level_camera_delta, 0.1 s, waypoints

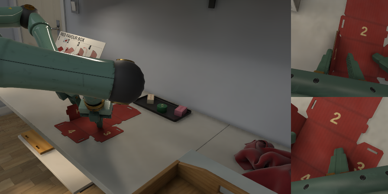R -151 461 787, 3 90 44, 100 -1 -5, 0. L -245 427 855, 29 91 28, 73 -3 -68, 35. Base. Camera 478, 2 39 92, 100 -6 0

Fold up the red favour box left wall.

R499505500499500501500 L499520501499499499488 B500500500
